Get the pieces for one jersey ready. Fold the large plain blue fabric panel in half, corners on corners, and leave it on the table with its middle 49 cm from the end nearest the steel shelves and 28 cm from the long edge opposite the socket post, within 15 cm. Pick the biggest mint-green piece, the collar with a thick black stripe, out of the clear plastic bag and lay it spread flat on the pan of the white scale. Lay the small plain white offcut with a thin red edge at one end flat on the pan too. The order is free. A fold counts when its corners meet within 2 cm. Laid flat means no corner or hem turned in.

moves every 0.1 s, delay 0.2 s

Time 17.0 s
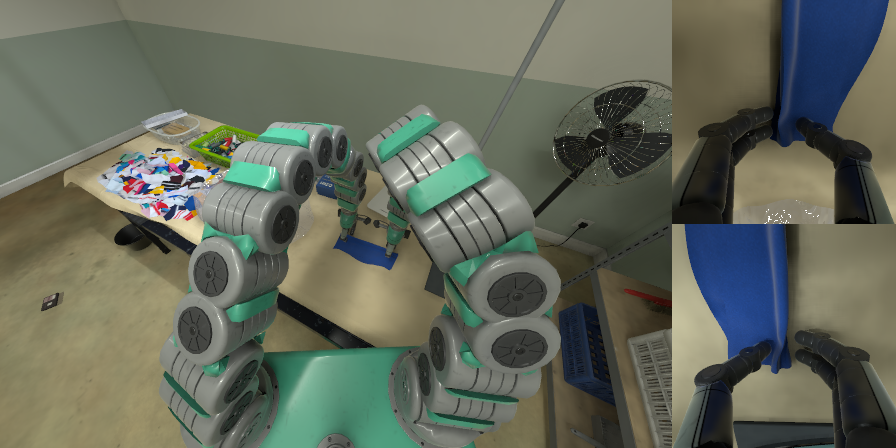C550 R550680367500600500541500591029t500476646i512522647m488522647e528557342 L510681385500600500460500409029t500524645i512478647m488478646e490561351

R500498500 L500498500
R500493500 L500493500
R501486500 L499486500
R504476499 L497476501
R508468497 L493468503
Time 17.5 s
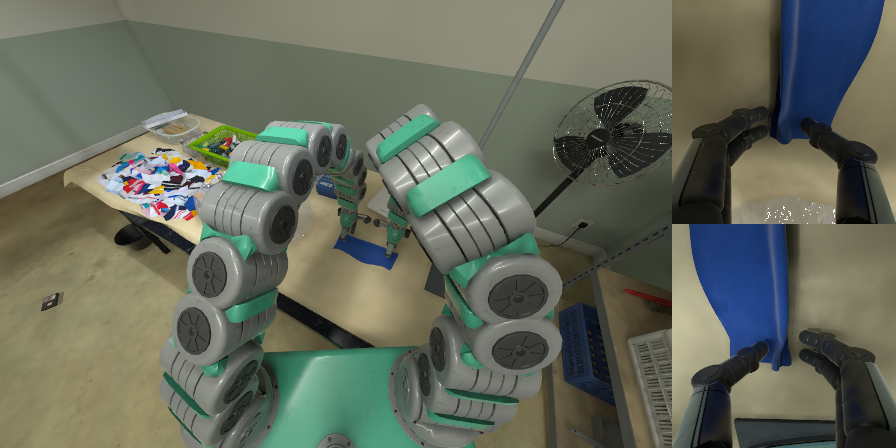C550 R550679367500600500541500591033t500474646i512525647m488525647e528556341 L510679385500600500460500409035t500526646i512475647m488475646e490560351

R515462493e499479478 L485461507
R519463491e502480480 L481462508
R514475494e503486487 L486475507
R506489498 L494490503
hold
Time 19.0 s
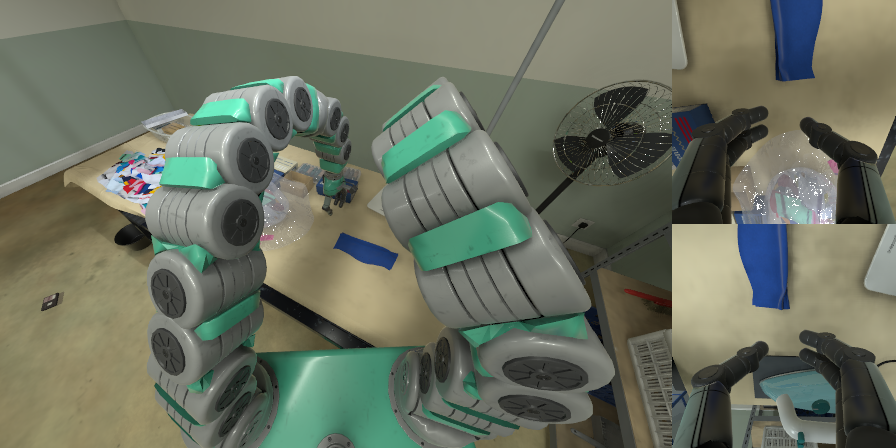C550 R563645359500600500541500591033t500474646i512525647m488525647e529537323 L496645392500600501442501418035t500526646i512475647m488475646e474540345

R538474473 L458478520500519501500
R541480472 L454488521500519501500
R542483471 L451493524500518501500
R542485471 L450498524500518501500
R539487473 L450501524500518501500
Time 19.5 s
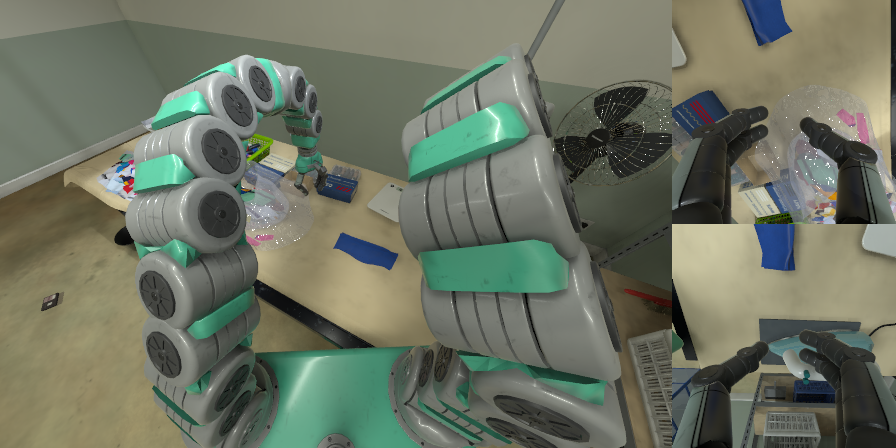C550 R581630345499600501541500591033t500474646i512525647m488525647e539527313 L475632402501600500419500441035t500526646i512475647m488475646e459535346

R526492481 L450502524500517501500
R512497491 L450502523500517501500
L449501524501517500500
L450501524501517501500
L450501524501517501500
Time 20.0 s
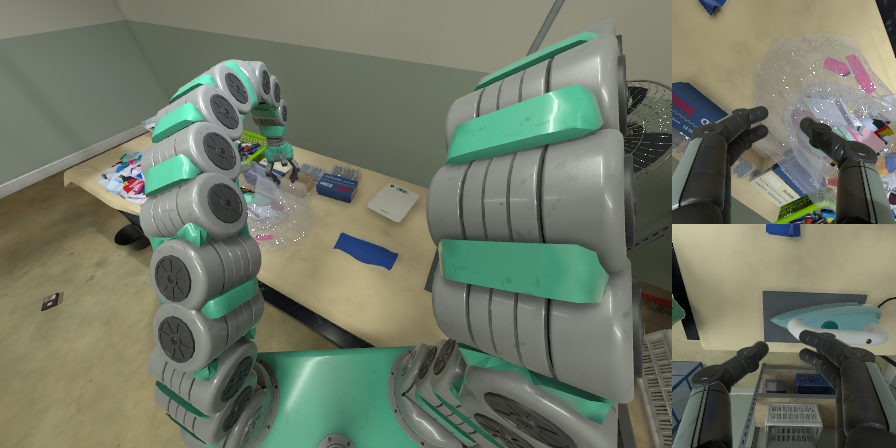C550 R595626336499600500541500591033t500474646i512525647m488525647e549522308 L449632414501600499405500469035t500526646i512475647m488475646e445540354

L450501524501517501500
L449502525501517501500e487528523
L450501524501517501500e487531525
L455503522500516501500e486531526
L460502520500514501500e482530524
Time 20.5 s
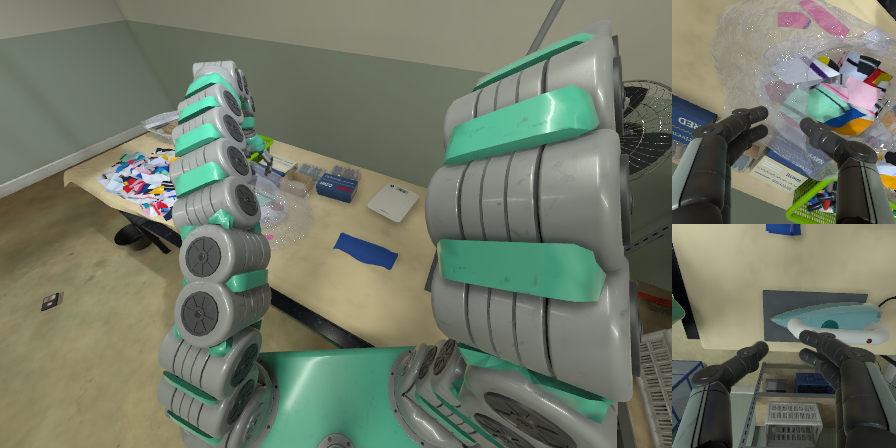C550 R595626336500600500541500591033t500474646i512525647m488525647e549522308 L423631426501600500400501499035t500526646i512475647m488475646e436551364

L463505519501514501500e480533523
L463514519501516501500
L468527517501518501500
L479540511500518500500
L489542507500515500500
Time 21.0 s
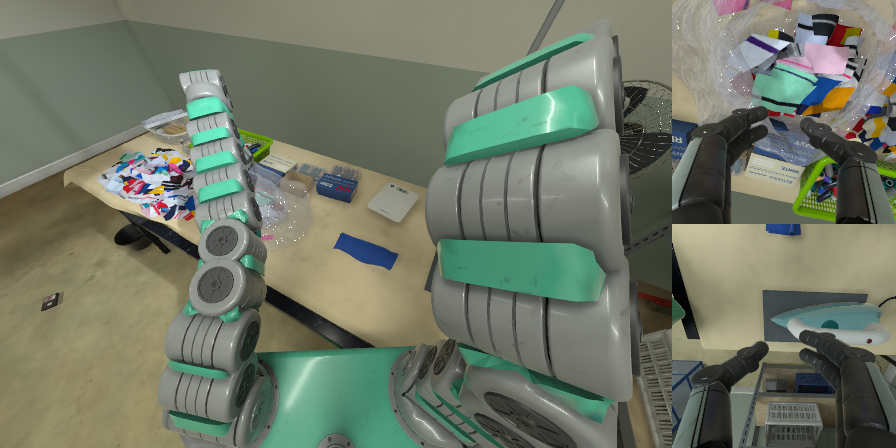C550 R595626336500600500541500591033t500474646i512525647m488525647e549522308 L402635436500600500403500526035t500526646i512475647m488475646e425569377

L496528503500509500500
L499511502
hold
hold
hold
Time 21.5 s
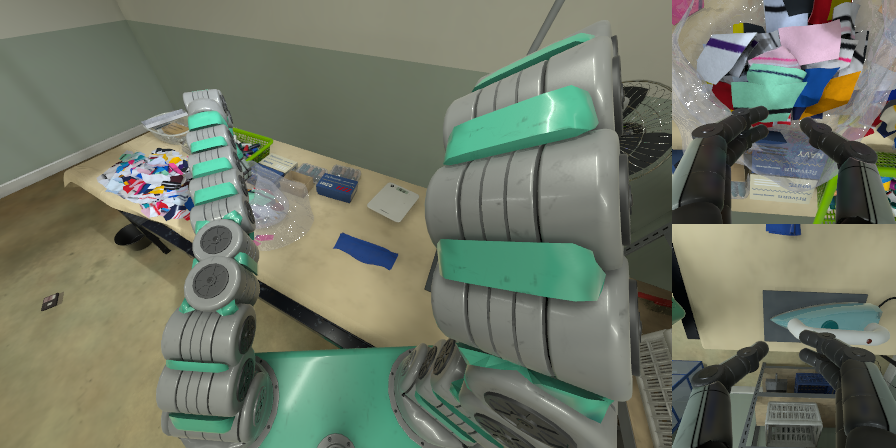C550 R595626336500600500541500591033t500474646i512525647m488525647e549522308 L398648439500600499410500543035t500526646i512475647m488475646e419577380

hold
L502515499
L505529499
L506536500
L506536499
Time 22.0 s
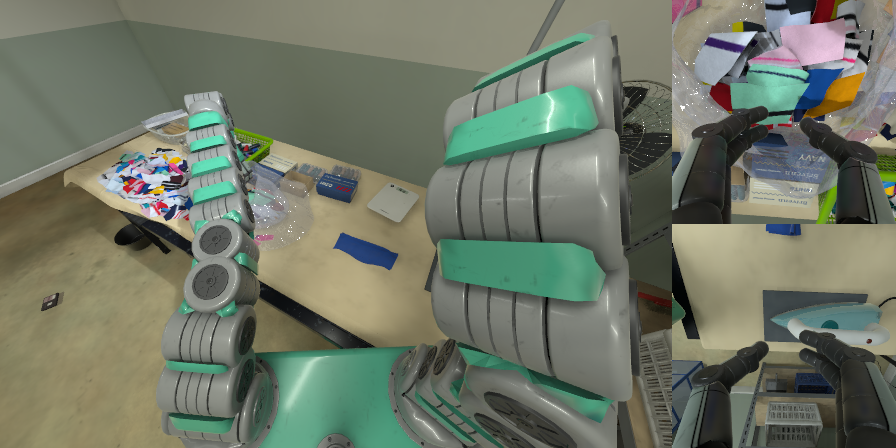C550 R595626336500600500541500591033t500474646i512525647m488525647e549522308 L398652438500600499409500543035t500526646i512475647m488475646e419577380

L506535500
L506534499
L504526500
L501517500
L500512500
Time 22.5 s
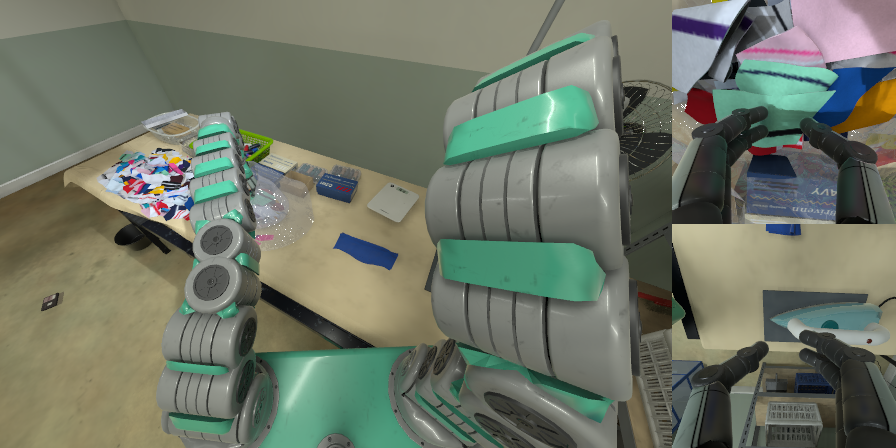C550 R595626336500600500541500591033t500474646i512525647m488525647e549522308 L401670438500600499410500543035t500526646i512475647m488475646e420583381

L500512499
hold
L500503499
hold
hold
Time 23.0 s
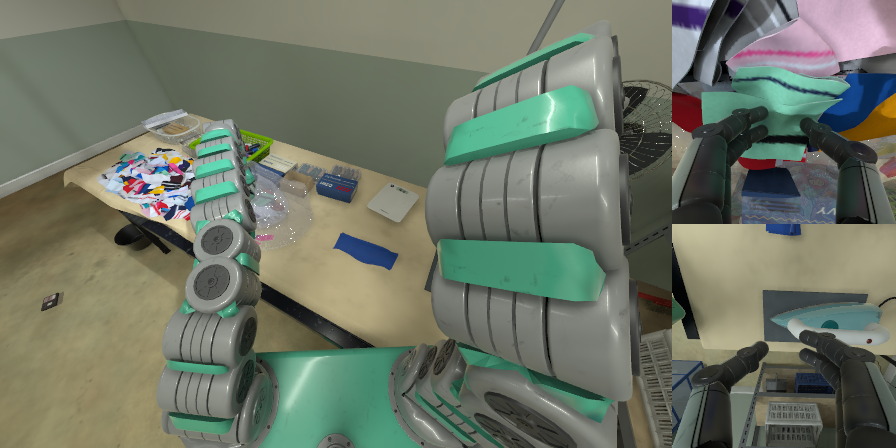C550 R595626336500600500541500591033t500474646i512525647m488525647e549522308 L402675438500600500410500543035t500526645i512475647m488475646e420586381

Lt500498500i500501500m500501500
Lt500495500i500505500m500504500
hold
Lt500495500i500505500m500504500
Lt500495500i500505500m500504500
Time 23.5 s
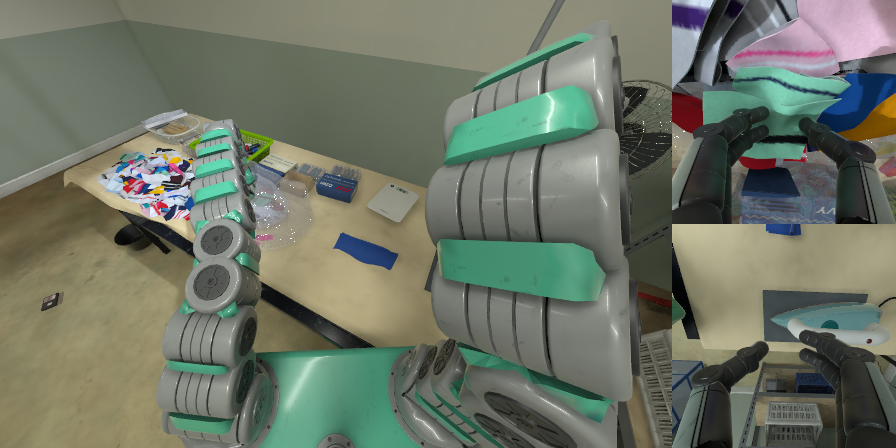C550 R595626336500600500541500591033t500474646i512525647m488525647e549522308 L402675438500600500410500543031t500524645i512477647m488476646e420586381

Lt500495500i500505500m500504500
Lt500494500i500505500m500504500
Lt500494500i500506500m500504501
Lt500494500i500506500m500504501
Lt500494499i500506499m500505500
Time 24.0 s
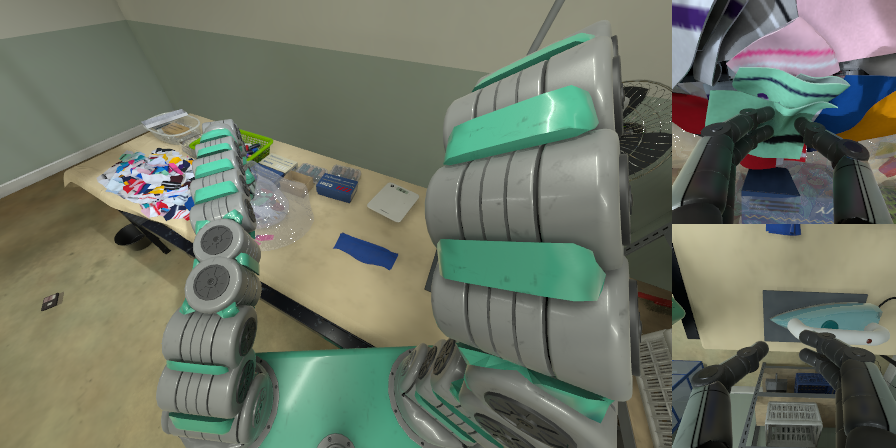C550 R595626336500600500541500591033t500474646i512525647m488525647e549522308 L401675438500600500410500543020t500519646i512483647m488482646e420586381

Lt500493499i500507499m500506499
Lt500493499i500507499m500506499
Lm500506500
Lt500494500i500506500m500505500
Lt500499500i500507500m500505500
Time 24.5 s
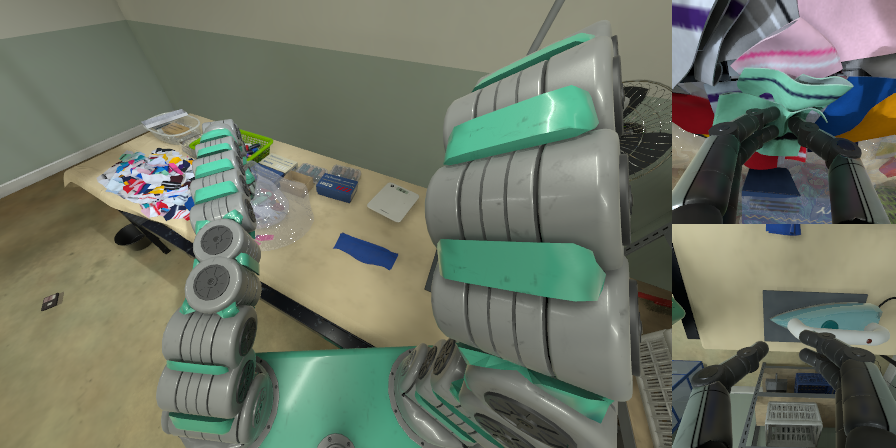C550 R595626336500600500541500591033t500474646i512525647m488525647e549522308 L402675438500600500410500543008t500513646i512488647m488488647e420586381

Li500508499m500507499
L500502500i500504498m500507499
Lm500507499
Lt500498499m500507499
Lt500495498i500505498m500503498
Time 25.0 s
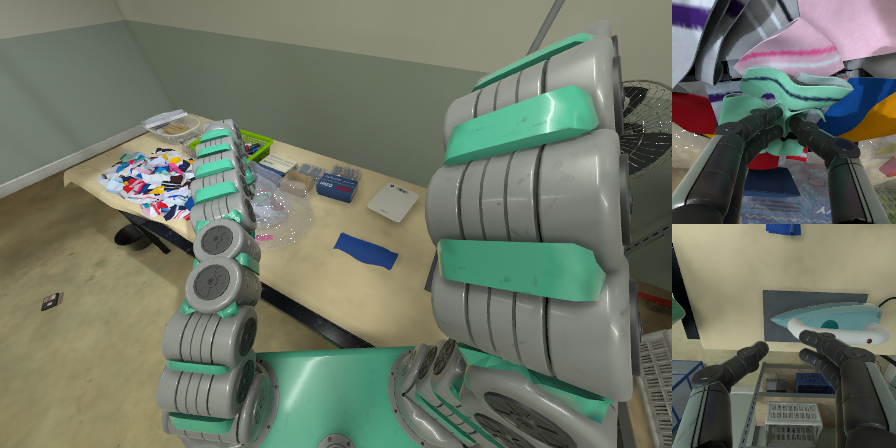C550 R595626336500600500541500591033t500474646i512525647m488525647e549522308 L402675438500600500409500543005t500514647i512491648m488493648e420586381

Lt500492497i500507498m500505497
Lt500490496i500509497m500506496
hold
hold
hold
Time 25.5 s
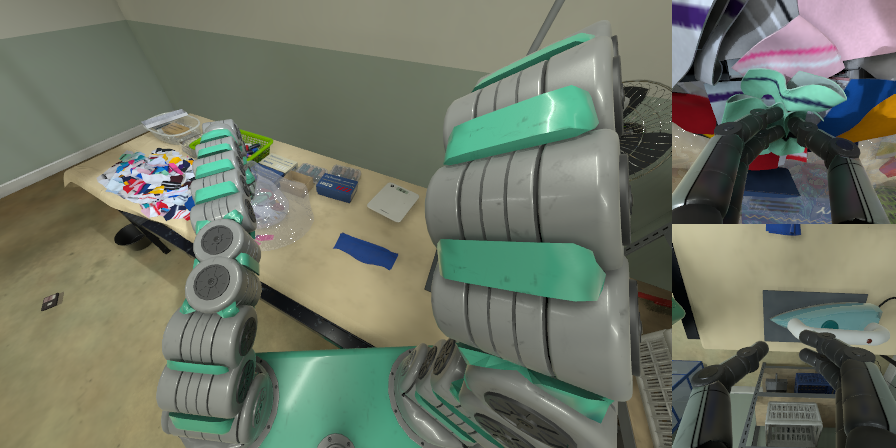C550 R595626336500600500541500591033t500474646i512525647m488525647e549522308 L402676438500600500409500543002t500512646i512492647m488494647e420586381

L500498499m500506498
L499493498
L499488498
L498484497
L497475493501500500500
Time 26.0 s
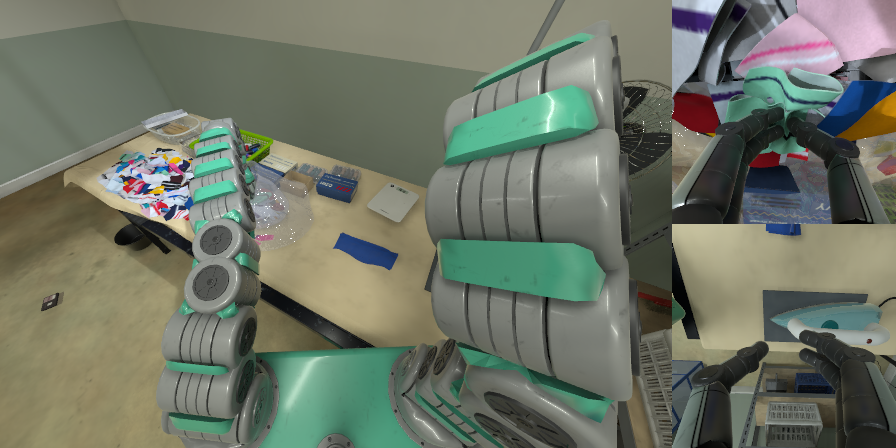C550 R595626336500600500541500591033t500474646i512525647m488525647e549522308 L401674438500600500409500543001t500511646i512493647m488493647e420585381

L495467488
L494460486
L494459486500500500500
L495454489501500500500
L496446493
